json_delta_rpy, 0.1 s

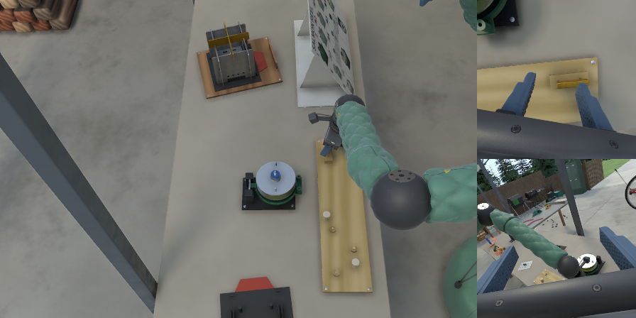R 687 -111 560, 44 89 -7, 89 -45 -12, 110. L 812 105 110, 28 0 -96, 2 -100 0, 55. Camera 589 1027 1484, 29 -48 -83, -92 -37 -10

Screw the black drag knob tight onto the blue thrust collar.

{"right": {"position": {"x": 0.2, "y": -0.2, "z": -0.1}}, "left": {"position": {"x": -8.5, "y": -16.8, "z": -4.8}, "rotation": {"roll": -0.5, "pitch": 3.4, "yaw": 1.6}}}
